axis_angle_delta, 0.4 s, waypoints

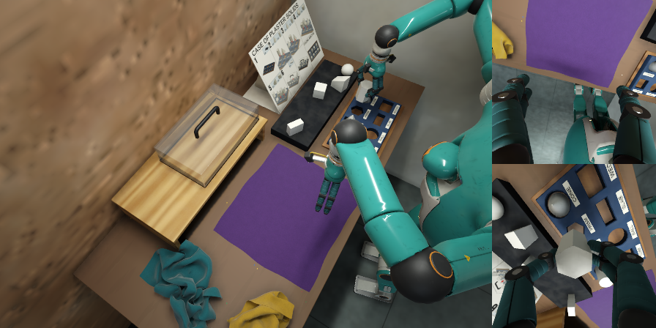R 393 -363 157, 2 1 -100, -75 67 -1, 39, tips 0 -28 145, 12 28 146, -12 28 147. L 431 171 297, 0 0 -100, 1 -100 0, 126, tips 0 75 145, 12 -74 147, -12 -74 147. Base. Camera 469 633 1121, 21 -47 -86, -93 -36 -4

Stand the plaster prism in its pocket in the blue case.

right position: -0.3 0.4 -5.6; rotation: 0.76 0.63 0.15 0.3; gripper: 2.4; thumb: 0.0 1.5 -0.4; index: 0.0 -1.2 -0.3; middle: 0.0 -1.2 -0.3
left position: 0.0 0.0 0.0
base: 0.0 0.0 0.0
